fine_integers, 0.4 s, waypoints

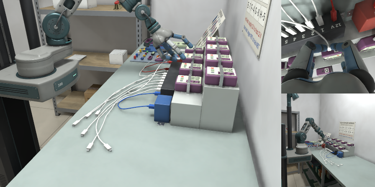R 589 345 921, 65 4 -76, 65 50 58, 79, tips 0 -15 155, 21 0 157, 0 83 157, -87 0 158. Base. Camera 743 -795 1276, -26 86 -44, 96 28 -1
58946,34474,92093,12350,21773,5011,7852,0,-1494,15524,2136,0,15691,0,8258,15733,-8694,0,15774,0,0,0

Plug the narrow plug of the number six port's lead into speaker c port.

59159,34592,92056,12345,21805,5082,6304,0,-744,15099,378,0,14778,0,8265,15726,-8702,0,15767,0,0,-3
